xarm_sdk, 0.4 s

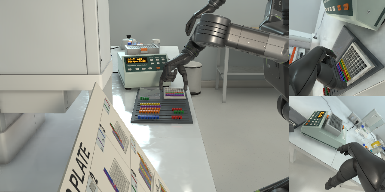R 344 -344 1059, 0 0 -100, 100 0 0, 96, tips 15 -12 123, 21 106 124, 4 106 125, -13 107 122, -28 104 102. L 485 5 894, 2 48 -88, -100 2 -1, 55, tips 15 1 124, 15 -94 125, 6 -44 74, -10 -40 66, -22 -40 59. Base. Camera 538 1297 1280, 5 -95 -31, -100 -4 -1
right.set_servo_cartesian([343.7, -344.2, 1059.2, -180.0, -0.2, 90.0])
right.set_gripper_position(850)
right.move_thumb(15.0, -12.0, 123.1)
right.move_index(21.1, 105.6, 124.2)
right.move_middle(4.0, 106.3, 125.3)
right.move_ring(-12.5, 106.7, 121.6)
right.move_little(-28.1, 104.4, 102.2)
left.set_servo_cartesian([485.0, 5.1, 894.0, -179.1, 28.6, -90.5])
left.set_gripper_position(486)
left.move_thumb(14.7, 1.1, 124.2)
left.move_index(15.1, -94.0, 125.1)
left.move_middle(6.1, -43.5, 74.1)
left.move_ring(-9.5, -40.1, 65.7)
left.move_little(-21.6, -39.6, 59.0)
base.move(0.0, 0.0, 0.0)

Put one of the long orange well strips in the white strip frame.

right.set_servo_cartesian([344.0, -342.8, 1059.4, -180.0, -0.1, 90.0])
right.move_thumb(14.9, -12.0, 123.1)
left.set_servo_cartesian([527.7, 88.1, 895.5, -179.6, 15.4, -90.8])
left.set_gripper_position(492)
left.move_thumb(14.7, 1.4, 124.2)
left.move_index(15.2, -94.1, 125.1)
left.move_middle(6.1, -43.6, 73.6)
left.move_ring(-9.6, -39.9, 65.7)
left.move_little(-21.5, -39.6, 59.0)
